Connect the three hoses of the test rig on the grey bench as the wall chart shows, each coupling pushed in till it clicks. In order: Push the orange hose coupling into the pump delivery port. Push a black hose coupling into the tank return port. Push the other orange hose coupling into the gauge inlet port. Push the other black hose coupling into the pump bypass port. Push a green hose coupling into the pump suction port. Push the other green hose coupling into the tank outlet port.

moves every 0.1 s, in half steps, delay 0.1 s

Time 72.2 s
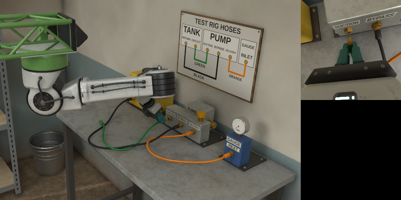C523 R519689630548580535559500419014e510610536

R514500511
R516498513
R517498514
R521498516
R522498517
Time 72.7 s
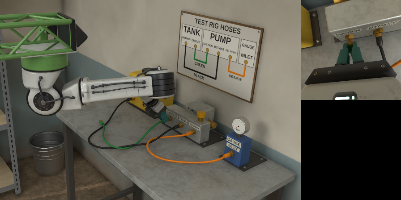C523 R522689633548581534559500419014e509610538

hold
hold
R507498504
R501498498
R498498499
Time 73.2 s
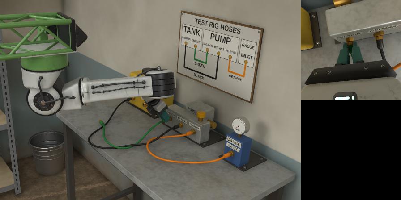C523 R523689633547581534559500419014e510611538

R498498499
hold
hold
R498498499501500498510
hold
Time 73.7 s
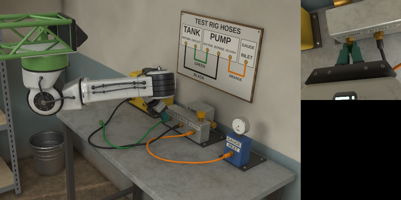C523 R523689633548580535559500419014e510611538

hold
hold
hold
hold
R493490496
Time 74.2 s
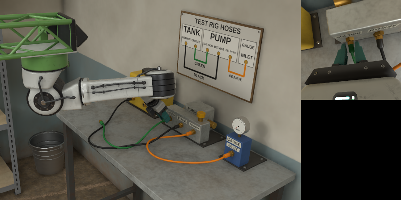C523 R523689633548580535559500419024e510611537

R479474489501500498500
R456456483503494495500
R436444480506486494500e497454479
R428448482505478496500
R430464490503470495500
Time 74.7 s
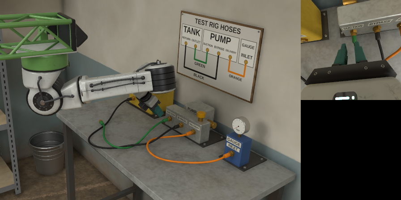C523 R510678629548577543566500425024e509602532

R435482498502466497500
R440490501503464499500
R443494504503462499500
R443496504503462499500e499490483
R443496504503464499500e498488489
